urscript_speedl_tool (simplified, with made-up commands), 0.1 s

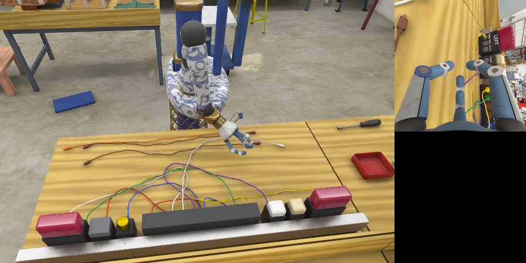R 238 878 762, 75 48 -46, -24 -46 -86, 29, tips 0 -22 147, 20 11 146, -20 11 147. Base. Camera 962, 2 72 70, 100 -2 0

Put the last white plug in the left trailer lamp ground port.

speedl(in_tool([0.144, -0.161, 0.066, 0.39, -0.08, -0.18]), a=5)
rq_move(203)
set_thumb([0.000, 0.000, 0.000])
set_index([0.000, 0.000, 0.000])
set_middle([0.000, 0.000, 0.000])
set_base([0.000, 0.000, 0.00])
